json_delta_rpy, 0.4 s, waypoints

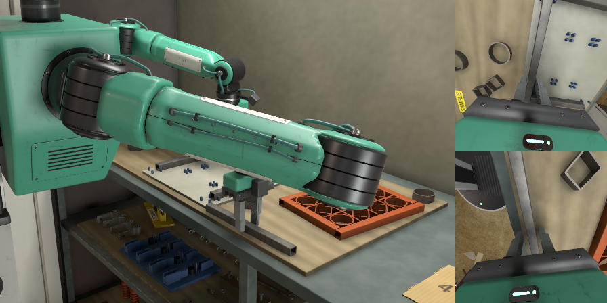R 403 -201 894, -1 0 -100, 99 15 -1, 35. L 578 161 946, 0 1 -100, -99 -13 0, 20. Base. Camera -190 -1064 1422, 50 80 -33, 85 -53 1

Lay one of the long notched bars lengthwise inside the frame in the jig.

{"right": {"position": {"x": 0.1, "y": 0.8, "z": -1.2}, "rotation": {"roll": 0.0, "pitch": 0.1, "yaw": 0.0}, "grip": 0.00}, "left": {"position": {"x": -4.0, "y": 100.8, "z": 13.4}, "rotation": {"roll": 0.0, "pitch": 0.0, "yaw": -0.1}}}
